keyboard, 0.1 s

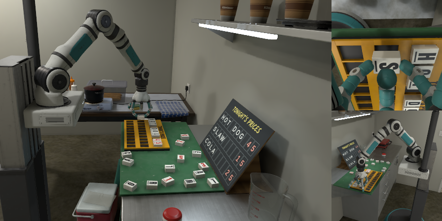R -122 580 1611, 0 100 0, 69 0 -73, 95, tips 0 -119 127, 112 -36 129, 17 21 147, 13 -17 93, -27 -9 147. Base. Camera 653, 2 32 95, 100 -5 0

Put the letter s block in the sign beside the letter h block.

> f3 x15
